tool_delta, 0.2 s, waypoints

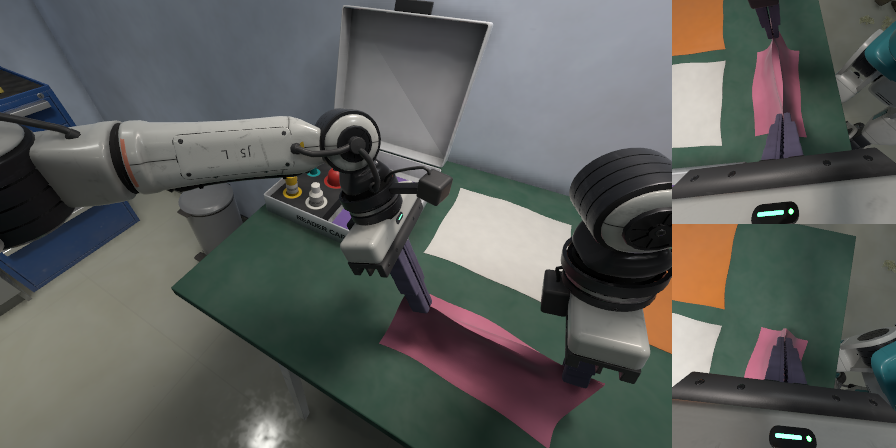R 295 388 123, 30 94 -16, -48 1 -87, 2. L 122 388 219, 44 87 -25, -49 0 -87, 2. Base. Head -5 46. Camera 483, 0 72 70, 100 0 0

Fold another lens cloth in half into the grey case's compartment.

R508497475500500499501 L512499478500500499501 B500500500 E501500
